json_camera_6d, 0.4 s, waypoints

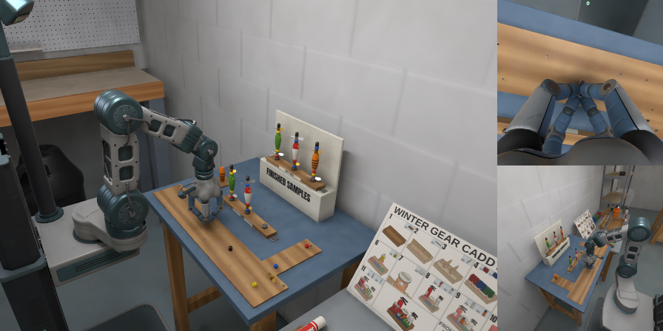R -142 174 1250, -1 88 47, -7 -47 88, 7, tips 0 -13 158, 13 0 157, 0 14 157, -13 0 158. Base. Camera 784, 1 -88 -47
{"arm": {"position": [-0.142, 0.174, 1.250], "rotation": [-0.997, 0.023, -0.069, -0.072, -0.471, 0.879], "gripper": 0.007, "thumb": [0.000, -0.013, 0.158], "index": [0.013, 0.000, 0.157], "middle": [0.000, 0.014, 0.157], "ring": [-0.013, 0.000, 0.158]}, "base": [0.000, 0.000, 0.000]}

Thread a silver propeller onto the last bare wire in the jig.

{"arm": {"position": [-0.098, 0.111, 1.209], "rotation": [-1.000, -0.012, 0.002, 0.007, -0.474, 0.881], "gripper": 0.000, "thumb": [0.000, -0.007, 0.155], "index": [0.005, 0.000, 0.153], "middle": [0.000, 0.007, 0.154], "ring": [-0.005, 0.000, 0.153]}, "base": [0.000, 0.000, 0.000]}
